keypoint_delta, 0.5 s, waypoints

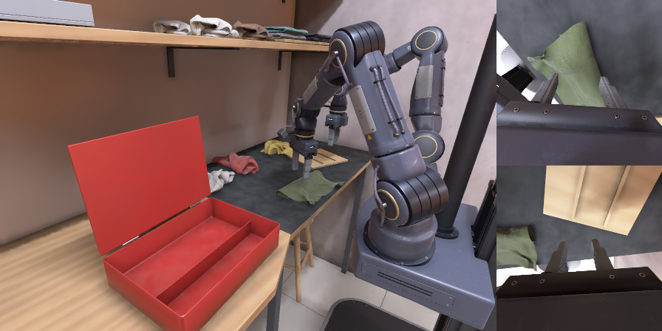R 374 350 1154, 0 100 0, 65 0 76, 40. L 194 387 912, 0 100 0, -32 0 95, 68. Base. Camera 471, 1 38 93, 100 -2 0

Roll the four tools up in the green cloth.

R500500500500500499500500499 L526515530466500485531501513 B500500500
